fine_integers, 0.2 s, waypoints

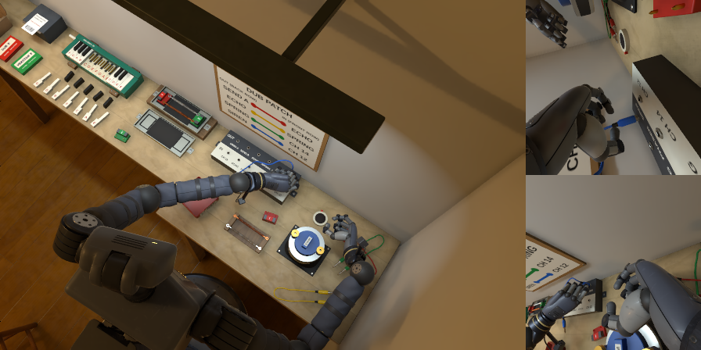R 537 -300 174, 11 94 -33, 90 -23 -36, 13, tips 17 27 106, 17 67 107, 6 44 74, -10 40 66, -21 39 60. L 654 -100 88, 89 -8 -45, 7 100 -4, 13, tips 16 -27 106, 19 -67 107, 6 -44 70, -10 -41 61, -22 -40 55. Base. Camera 53 -301 1647, 32 17 -93, 51 -86 2
53665,-30048,17391,-17322,-10138,-8534,1272,1729,2743,10624,1746,6673,10734,633,4356,7431,-958,4015,6637,-2138,3926,5982,65390,-9963,8813,462,20434,-848,1335,1590,-2704,10627,1929,-6662,10748,643,-4416,7010,-995,-4137,6129,-2159,-3986,5544,0,0,0

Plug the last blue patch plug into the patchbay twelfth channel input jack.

53646,-30024,17375,-17301,-10165,-8567,1287,1715,2729,10601,1741,6685,10739,624,4362,7474,-959,4017,6646,-2120,3950,5967,62443,-9651,10943,483,20404,-812,1272,1696,-2743,10656,1729,-6662,10748,643,-4335,7344,-990,-4100,6369,-2059,-3886,5844,-15,0,3
